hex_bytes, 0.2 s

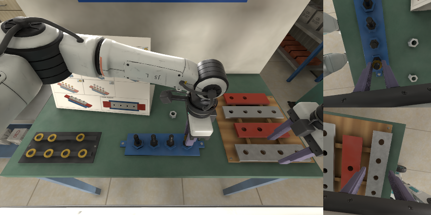R 383 448 171, 0 100 0, 0 0 -100, 68. L 93 444 210, 0 100 0, 1 0 100, 29. Base. Head 0 53. Camera 1305, 0 80 61, 100 0 0

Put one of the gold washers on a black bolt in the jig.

8008008008008008007718008018FC800800800FFF800800800800800
